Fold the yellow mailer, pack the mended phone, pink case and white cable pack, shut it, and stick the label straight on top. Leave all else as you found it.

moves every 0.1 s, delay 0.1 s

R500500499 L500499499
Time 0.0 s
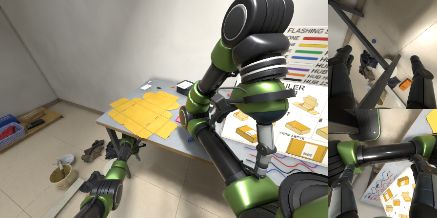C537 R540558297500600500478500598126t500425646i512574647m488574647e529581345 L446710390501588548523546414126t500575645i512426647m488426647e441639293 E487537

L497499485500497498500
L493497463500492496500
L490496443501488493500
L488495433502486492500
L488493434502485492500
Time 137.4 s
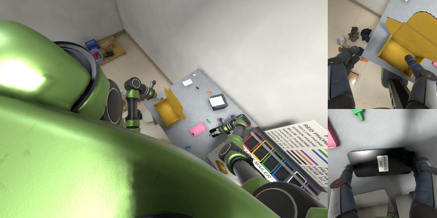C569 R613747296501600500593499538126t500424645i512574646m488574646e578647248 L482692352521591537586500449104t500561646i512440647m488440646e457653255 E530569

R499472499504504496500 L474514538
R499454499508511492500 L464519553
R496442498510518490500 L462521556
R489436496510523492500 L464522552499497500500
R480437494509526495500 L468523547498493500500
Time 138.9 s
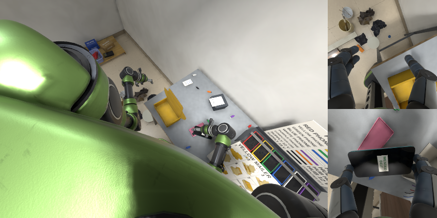C569 R566718287508600503592494461126t500424645i512574647m488574646e544652198 L457714392504597525598491516104t500561646i512440647m488440646e453654291 E530569

R492500497 L491516518492472499500
L491516518492471499500
L490516519493471498500
L490516518493472498500
L489516517493472498500
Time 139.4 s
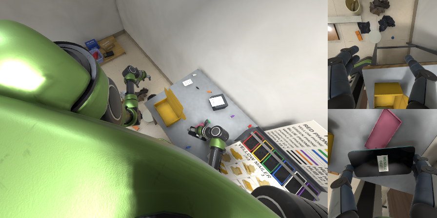C569 R562719286507600504590495458126t500424645i512574647m488574646e543652196 L452722400499599513582494557104t500561646i512440647m488440646e452652300 E530569

L490516517492472498500
L490516517492471498500
L490515518492473499500
L493510513495480499500
hold
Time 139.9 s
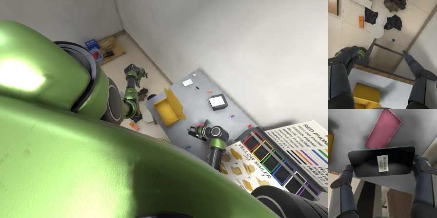C569 R562719286507600504590495458126t500424645i512574647m488574646e543652196 L448729407499600501555500583104t500561646i512440647m488440646e451648310 E530569

hold
hold
hold
hold
hold
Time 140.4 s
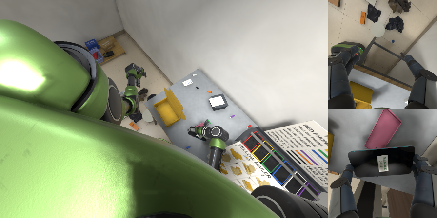C569 R562719286507600504590495458126t500424645i512574647m488574646e543652196 L448730409499600499547502588104t500561646i512440647m488440646e451647313 E530569

L501500498
R501500499
L501499498
hold
Ri500486504m500482505
hold
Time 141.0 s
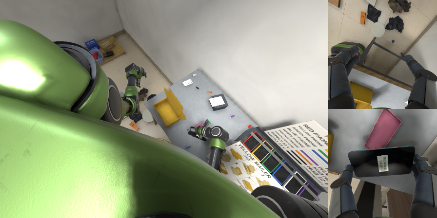C569 R562719286507600504590495458126t500424645i512574647m488574646e543652196 L448730408499600499548502588104t500561646i512440647m488440646e451647312 E530569

hold
hold
R499499500 B500500499
B500500497
R498499501500499500500 B500501496
B500501494
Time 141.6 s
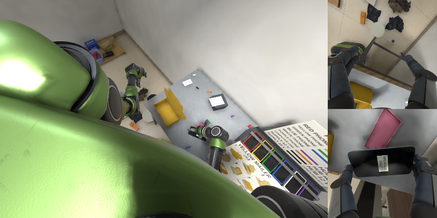C569 R562719286507600504590495458126t500424645i512574647m488574646e543652196 L448730408499600499548502588104t500561646i512440647m488440646e451647312 E530569

R498499502500498500500 B500501493
R497499502500498500500 B501501492
R497499503500497500500 B501502490
R496500504500497500500 B501502489
R496500504500497500500 B500502488
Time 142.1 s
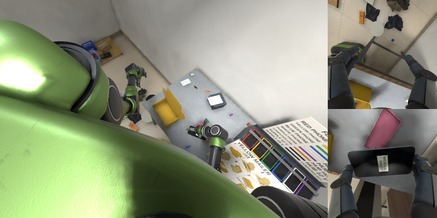C569 R561719288507600504592495460126t500424645i512574647m488574646e544652197 L448730408499600499548502588104t500561646i512440647m488440646e451647312 E530569

R495499504500497500500 B500502486
R495499504500497500500 B501502485
R494499505501496500500 B501502484
R494500506501496500500 B501503483
R494499506500495500500 B501503481
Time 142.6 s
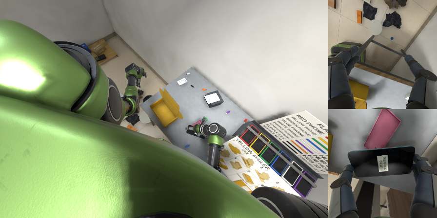C569 R558719290507600504593494465126t500424645i512574647m488574646e546653199 L448730408499600499548502588104t500561646i512440647m488440646e451647312 E530569

R493499506500495500500 B501503481
R492499507500495500500 B501503480
R492499507500495501500 B501503479
R491499507500495501500 B501503478
R491499507500494501500 B501504477
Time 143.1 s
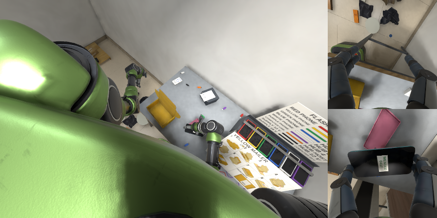C569 R555719294507600505596495472126t500424645i512574647m488574646e548654202 L448730408499600499548502588104t500561646i512440647m488440646e452647312 E530569

R491499507500494500500 B501504477
R490499507501494500500 B501504476
R490499507501494500500 B501503476
R490500506500494500500 B501504475
R490499507500494500500 B501504475
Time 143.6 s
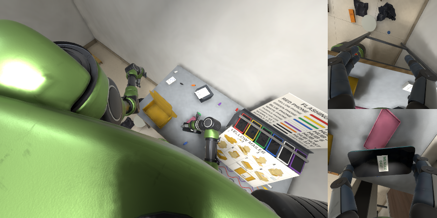C569 R551719297506600505598495480126t500424645i512574647m488574646e550654205 L448730408499600499548502588104t500561646i512440647m488440646e451647312 E530569

R489499507500494500500 B501504475
R488499507500494500500 B501504475
R489499506500494501500t500517506i500487504m500481505 B501504475
R489499506500494501500 B501504475
R489499506501494501500 B501504475
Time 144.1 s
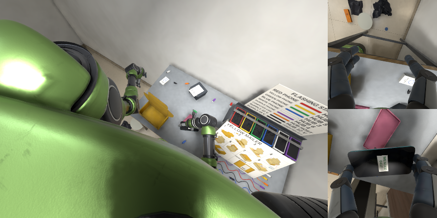C569 R546719300506600506599495490126t500423645i512574647m488573646e551655209 L448730408499600499548502588104t500561646i512440647m488440646e452647312 E530569

R489499506500494500500 B501504475
R488499505500494500500 B501503475
R488499505500494500500 B501503476
R489499505500494500500 B501504476
R489499505500494500500 B501504477
